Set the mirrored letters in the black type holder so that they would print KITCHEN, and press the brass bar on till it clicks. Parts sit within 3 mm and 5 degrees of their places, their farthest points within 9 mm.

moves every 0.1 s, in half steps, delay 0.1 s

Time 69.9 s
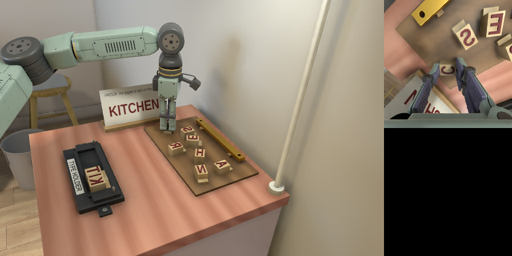C531 R490610445500600500490500401033e403565431

R497468498
R489444485500494500500
R478430469500484500500
R461440449500460500500
R448464432500434500500e442468487
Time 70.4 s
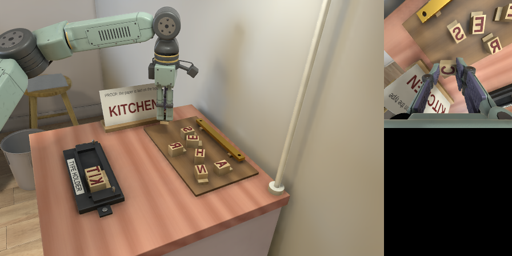C531 R486597439500600501503501400033e398557428

R443486429500418500500e440484493
R446496431497412500500e447502501
R446500431497408500500e450498498
R446500431497408500500e452502497
R445500430499408502500e456502495
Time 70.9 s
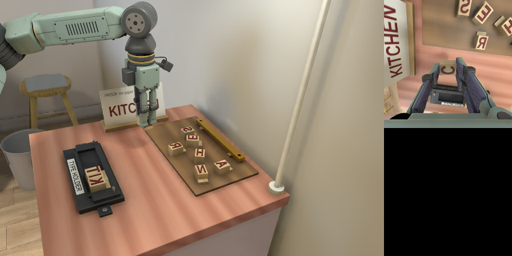C531 R473595423501600501566501425033e386555427

R446500431496410502500e459504495
R448502432496410502500e462506497
R449502431497408500500e467512501
R446502431499410502500e470514500
R446504431499412502500e468510496
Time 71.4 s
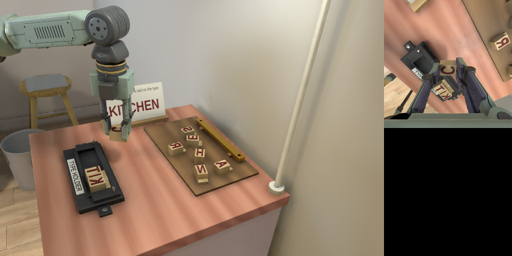C531 R458595403500600501600500504033e374556426

R446518431497422500500e468508494
R451530435497440500500e464502491
R468538456497466500500e475504494
R484536478499484502500
R496522495
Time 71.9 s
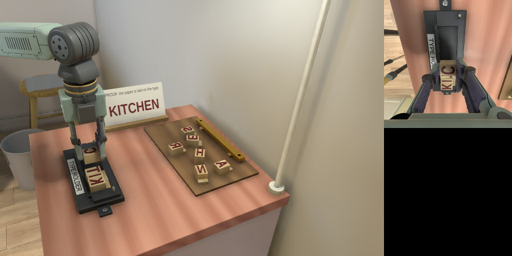C531 R448601390500600501589500546033e367557424

R500508497
hold
R500500500
hold
R500506500498500499500
R501510498
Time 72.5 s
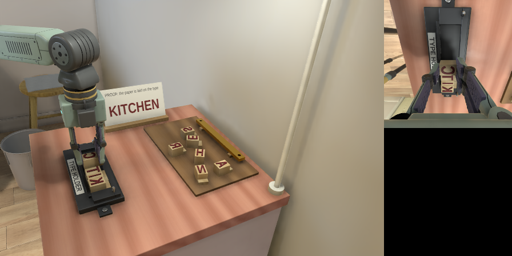C531 R448603390499600500588501547033e366557424

R501512498
R501510498501500498500
R501508498
R498508499
R500510497
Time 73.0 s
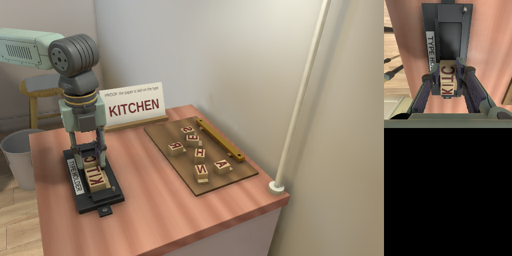C531 R448606389500600500588500547033e366559425

R501512498
R502510497
R504508495
R502506497
hold
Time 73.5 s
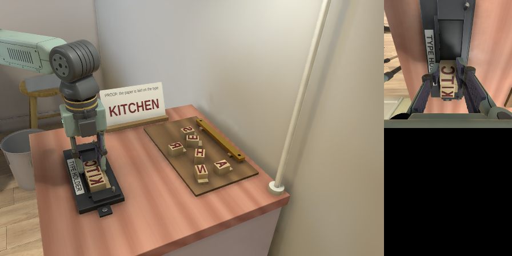C531 R449608389500600500588500547033e366559425

hold
hold
R501500498500500500510
R501500498498500499509
hold
R500500500500500500500
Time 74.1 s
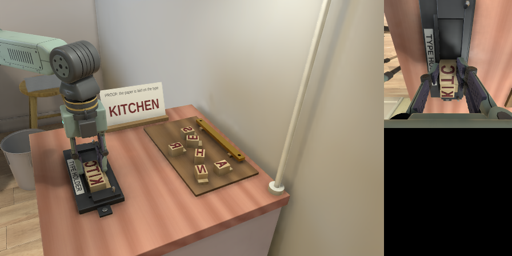C531 R449608389500600500588500547040e367559425

hold
hold
R500492500
R503476500
R521460505500508500500
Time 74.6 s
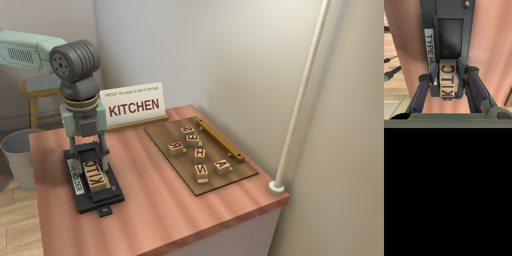C531 R449607389500600500588500547042e367559425

R551452515500522500500
R577458524500544500500e583502522
R585478525500570500500e599526531
R587494527500588500500e602540530
R587500527501596498500e599542523
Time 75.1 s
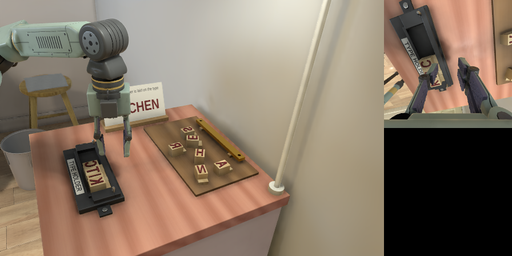C531 R464598393500600499599500511042e382559428

R585500525501598498500e589532513
R584502524501598498500e576512501
R583502526501596498500e572508496
R583502526501596498500e567498490
R585502525501598498500e568500488
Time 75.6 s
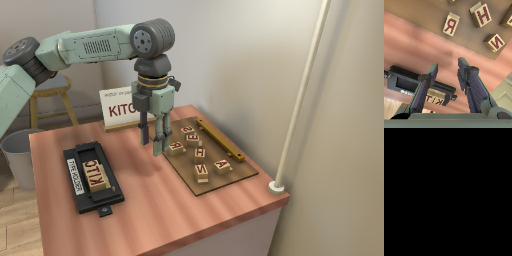C531 R486598400499600499574500433042e404565431

R585502525501598498500e571506485
R587504527500594497500e569500481
R589510528500584497500e567500477
R577516524502564497500
R551528515502536497500
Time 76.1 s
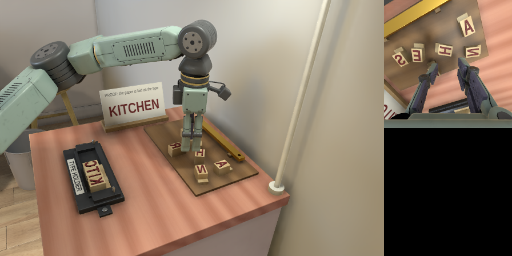C531 R508599406499600499503499400042e423565426

R526526509502514497500
R509514504501504498500
hold
hold
R499506502
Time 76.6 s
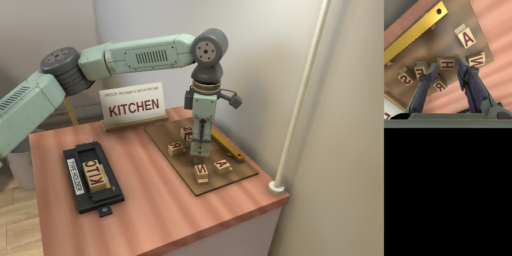C531 R513603408499600500492500400042e428567425

R499512502
R502522501
R502528501
R500526500
R500518500500500500485
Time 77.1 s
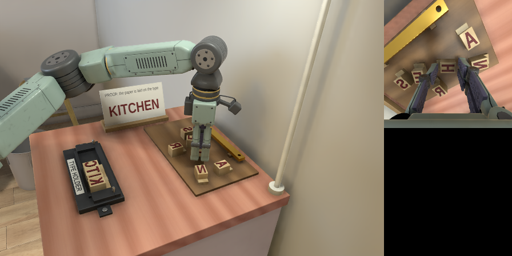C531 R513609408500600500492500400042e428570426

R500510500
hold
hold
hold
hold
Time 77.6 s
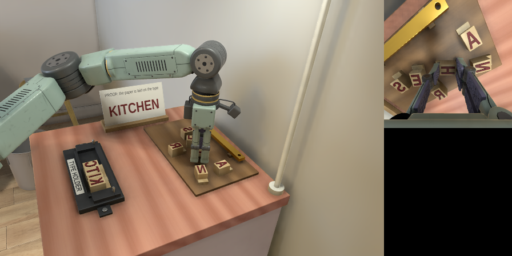C531 R513610408500600500492500400033e427571426

R500498500
R498484499
R496466499
R481444496500502500500
R462432494500506500500
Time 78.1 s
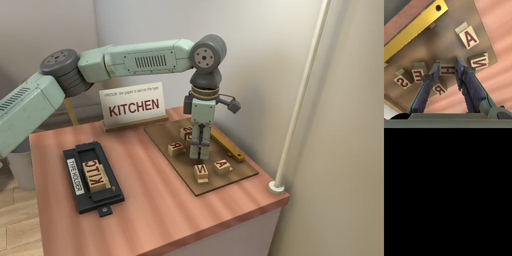C531 R512604408500600500492500400033e427568426

R432440488500520500500
R410462484500534500500
R400484481500544500500e411484519
R395496480499550502500e407490519
R394500479499552502500e411502517
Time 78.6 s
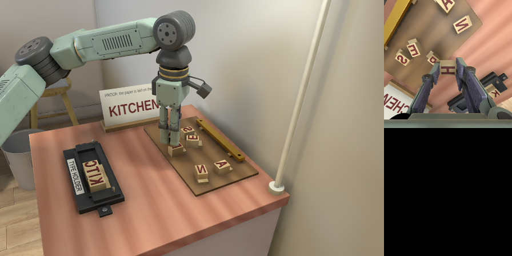C531 R490595404501600501463501407033e408563430

R395500480498552503500e408500510
R395502480498552503500e409502505
R393500481499554502500e404500499
R393502481499554502500e400502494
R395504480499550502500e397494484
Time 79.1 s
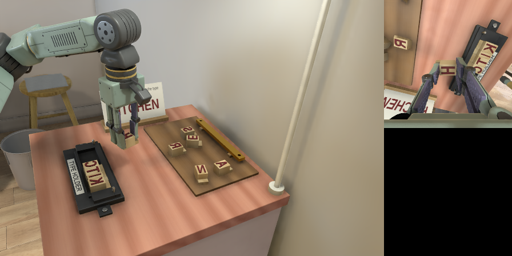C531 R465595399501600501428501431033e388563431

R403518481499542502500e406510486
R415532485499530502500e412518485
R445540490499516502500e436508483
R475538494e462500487
R494522498499502502500e488500496
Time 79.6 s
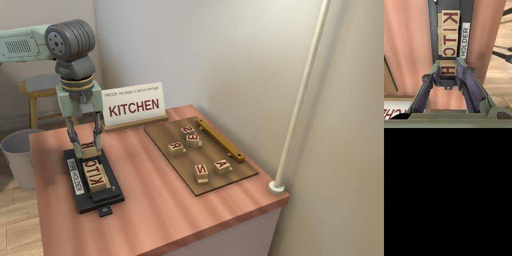C531 R445602395500600500412500453033e364565427

hold
R500500500
hold
hold
R501504498
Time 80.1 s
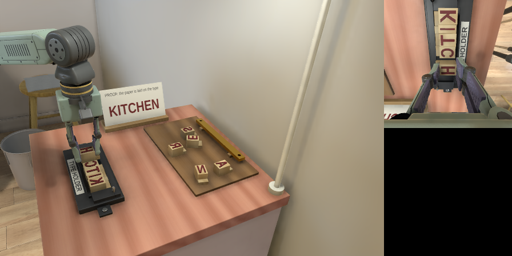C531 R445603395500600500412500453033e363565427

R502506497
R502510497
R501508498
R500508500
R502508501
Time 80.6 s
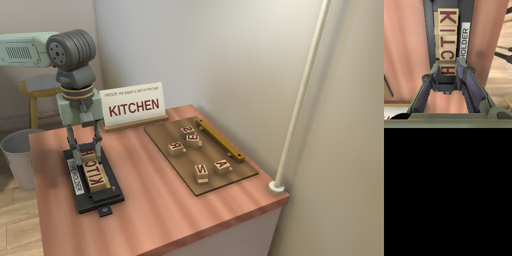C531 R445605395500600500412500453033e364566427

R503510500
R501510498
R501510498
R502510497
R502510497
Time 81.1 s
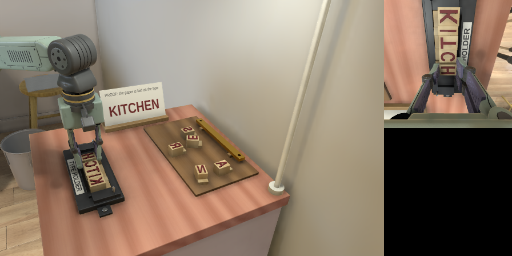C531 R445607394500600500412500453033e364566427

R502506497
R501502498
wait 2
R501500498500500500510
R501500498500500500508
hold
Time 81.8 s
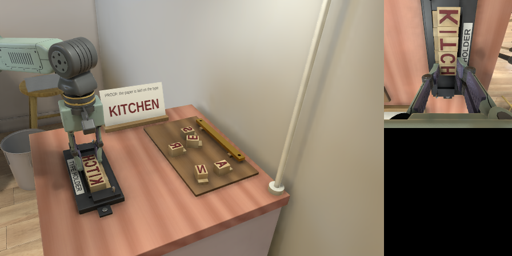C531 R446608394500600500412500453036e364566428

hold
R500496500
R502482501
R511466505
R536454519500504500500
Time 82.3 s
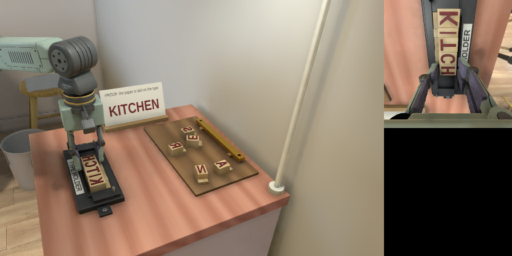C531 R446606394500600500412500453041e365565427

R564454532500508500500
R587470544500514500500
R598488549500520500500
R602498550501526498500
R602502550501528498500
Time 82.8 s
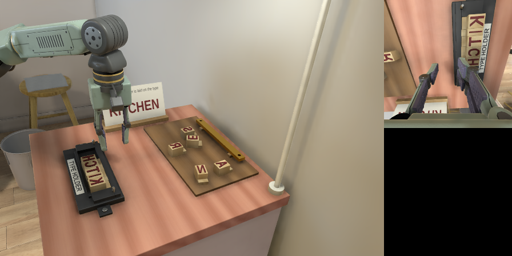C531 R463598402499600499408499462041e381562430

R604502551501528498500
R601502552501526498500
R605502552501526498500
R602504550501526498500
R599508548502524497500
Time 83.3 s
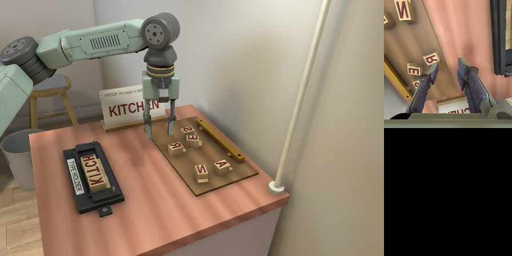C531 R492598417499600499401499487041e410565430

R590516546502518497500
R562526533503510500500
R534528518503504500500
R514518508
hold
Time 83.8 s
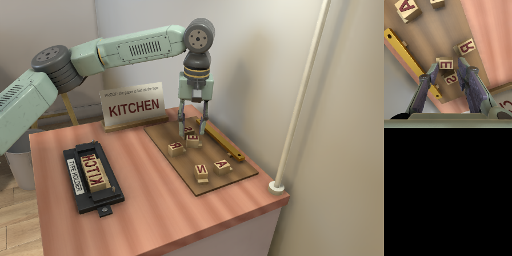C531 R508602425499600500400499498041e422568428

hold
hold
R500506500
R500512500
R500522500
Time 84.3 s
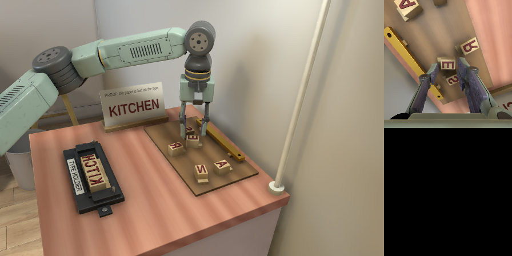C531 R508604425500600500400500498041e422568428

R500528500
R500528500
R500520500
hold
hold
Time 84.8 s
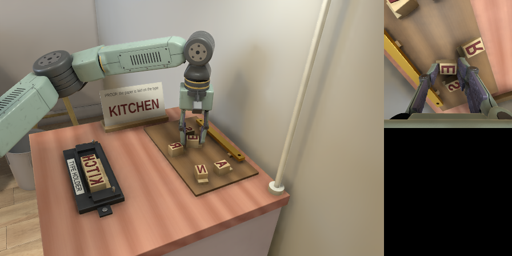C531 R508609425500600500400500498041e421571429

R500500500498500499486
hold
hold
hold
hold
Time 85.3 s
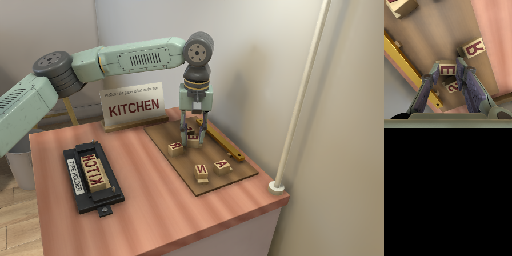C531 R508610425500600500400500498033e421572429

hold
R500498500
R500484500
R496466499
R480442493
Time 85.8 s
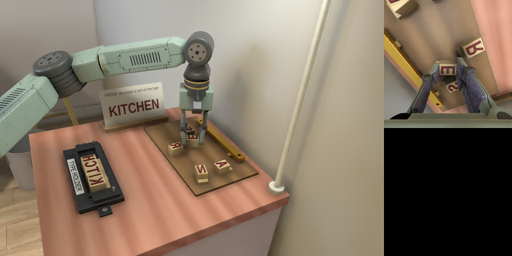C531 R508609425500600499400500498033e421571429

R461430486502498501500
R435440474500490500500
R412464468500484500500
R402486465500480500500
R398496463499476502500e405486507
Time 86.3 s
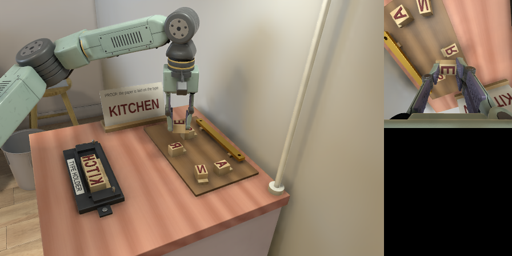C531 R493595420501600501400501490033e406564430

R397500462498474503500
R398500463498476503500
R397500462499476502500
R397500462497476500500
R397502462497476500500
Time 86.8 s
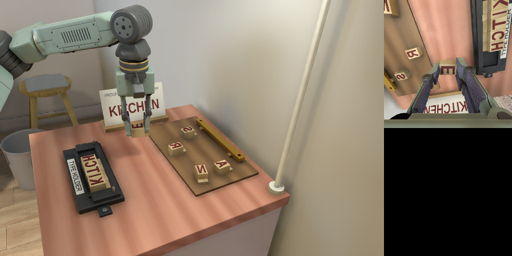C531 R470595411501600501404501471033e386562430

R398506463498476503500
R404518465498480503500
R418530470499486502500
R447540481499492502500
R477538491
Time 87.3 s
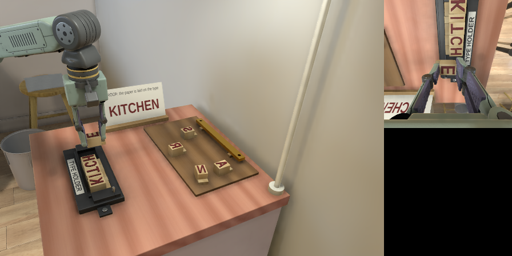C531 R445598402501600501411501454033e362565426

R494524498e490508500
Re494500498
hold
hold
hold
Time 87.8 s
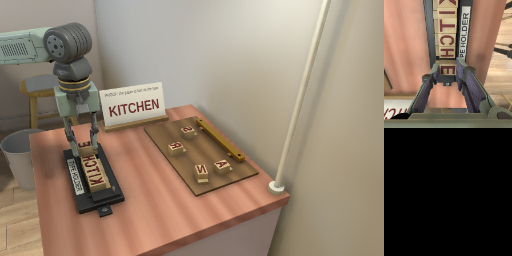C531 R442603401500600500412500453033e359567426

R501504498
R502510497
R502512497498500499500
R501510498
R500508500
R502510501
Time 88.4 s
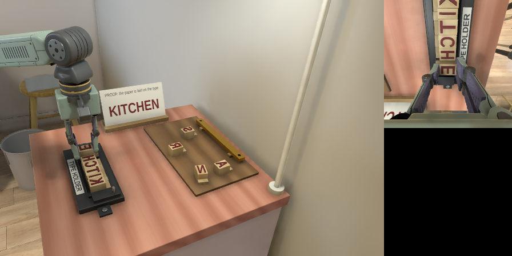C531 R442605400500600500412500453033e359568426

R501510498
R502510497
R502510497
R502510497
R501506496
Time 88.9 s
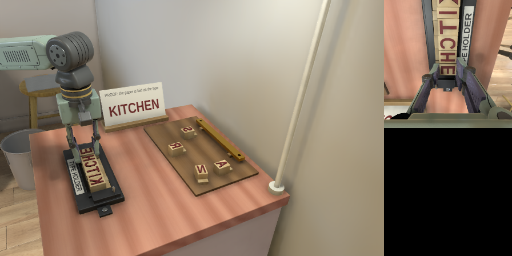C531 R443608400500600500412500453033e359569427

hold
hold
R501500498500500500510
R501500498500500500509
hold
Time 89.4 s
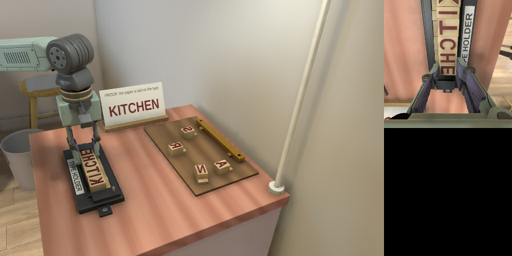C531 R443608399500600500412500453034e359569427

hold
R500492500
R503476500
R522460497500496500500
R555450493500488500500
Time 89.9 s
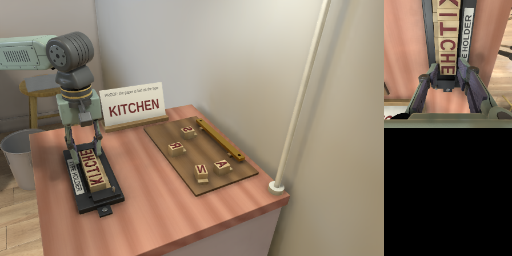C531 R443605399500600500412500453042e361566426

R586458491500472500500
R604478490500450500500e599442501
R613494488500434500500e611462504
R617500486501428498500e619490510
R615500485501426498500e623510511
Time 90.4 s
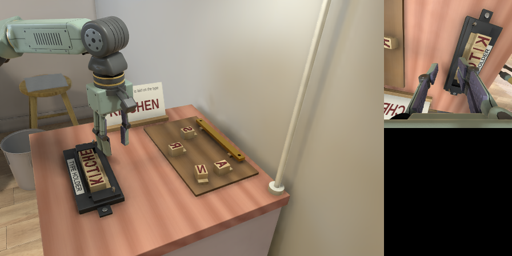C531 R464598397499600500431499427042e381555427

R614502487501426498500e616504498
R617502486501424498500e614504490
R618502488501424498500e611500480
R615504488500430497500e611516480
R610512489501440498500e603516474
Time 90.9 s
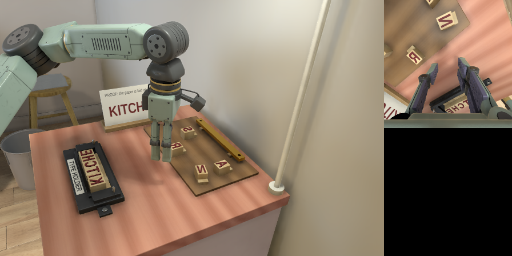C531 R494598393499600500490500400042e412556426

R591522490501456498500
R559528494501476498500
R527526497
hold
hold
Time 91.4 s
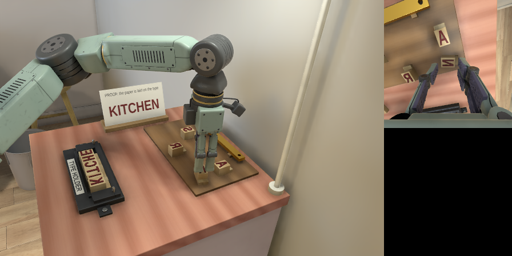C531 R513603391499600500522500403042e430559421

hold
R502506501500498500500
R502514501
R502524501
R499528502498500499500
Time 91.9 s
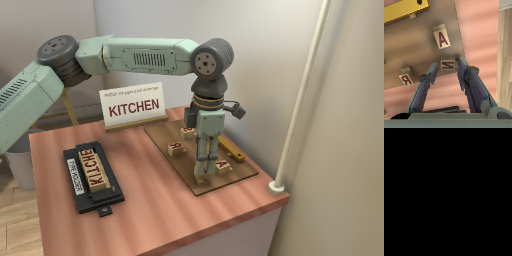C531 R514604391500600500523500403042e430560421

R500524500
R500518500500500500485
R500510500
hold
hold
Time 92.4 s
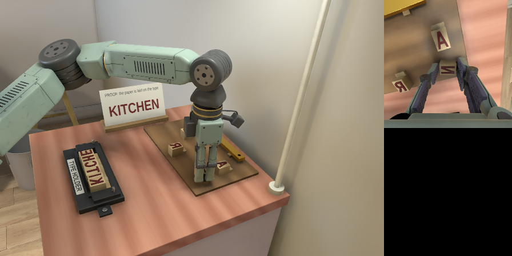C531 R514610391500600500523500403036e430562422

hold
hold
R500498500
R500484500
R494464501
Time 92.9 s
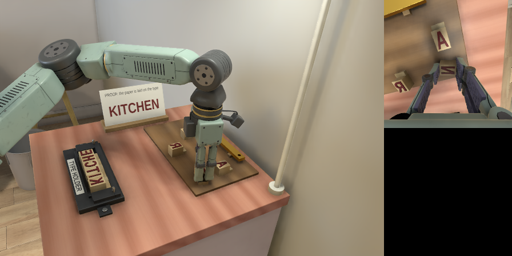C531 R514609391500600500523500403033e430562422

R478440503500494500500
R456430510500484500500
R428442514500462500500
R407466519500438500500e415490525
R396488520499420502500e403500528
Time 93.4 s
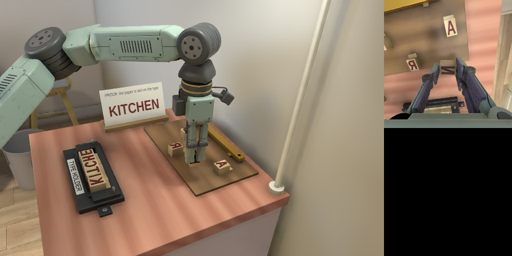C531 R505596393501600500536500407033e421555422

R390498521499410502500e397506526
R387500522499406502500e393502518
R387500522499404502500e388494504
R392502522498406503500e392504502
R390502521498404503500e388508494
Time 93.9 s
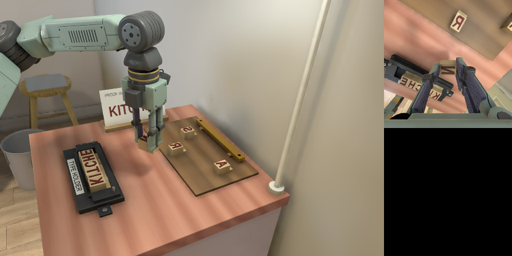C531 R475595399501600501594499465033e388555427

R390500521499406502500e392522495
R390502521499410502500e389520486
R393508521499424502500e389516476
R403516518499444502500e394512465
R433524513499468502500e423504466
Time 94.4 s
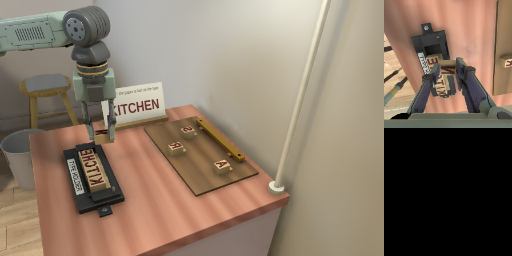C531 R450595404501600501594499534033e364558424

R462530507e455502477
R488520503
hold
R500502500
R500500500
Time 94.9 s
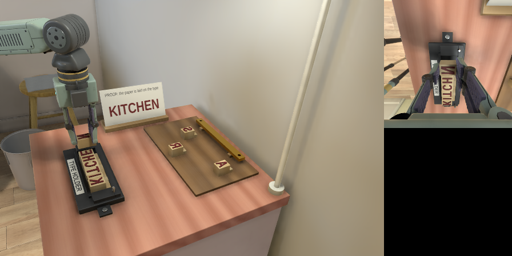C531 R440600405500600500588500547033e353560420

hold
R499502502
R499506502
R499510502
R500512500
R500512500
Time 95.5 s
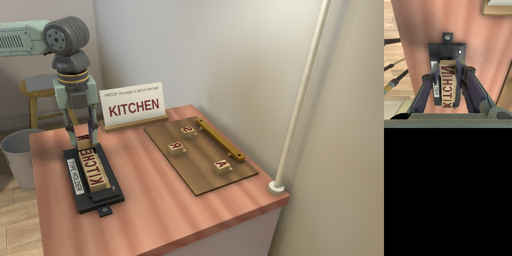C531 R440602406500600500588500547033e352560420

R500512500
R500512500
R500512500
R500510500
R498508499
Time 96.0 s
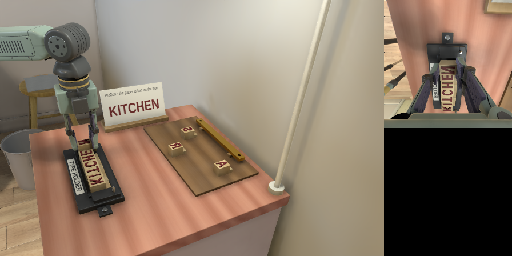C531 R440605406500600500588500547033e352562420

R498508499
R498510499
R500512500
R500512500
R500510500
